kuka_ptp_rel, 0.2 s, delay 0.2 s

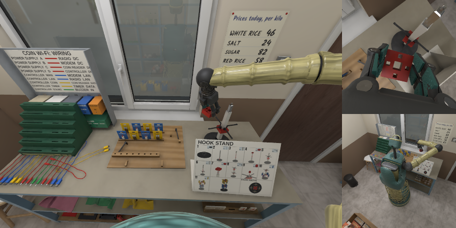R joints 124 42 59 115 -92 -85 123, 714 -219 337, 24 -32 -91, -82 -57 -2, 57. Torso joints 658. Base. Camera 136 1 772, 78 1 -63, 1 -100 0

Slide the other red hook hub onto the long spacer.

PTP_REL {A1 2.28, A2 1.54, A3 -0.27, A4 -3.54, A5 2.20, A6 -3.59, A7 0.30}
GRIP(47.4)
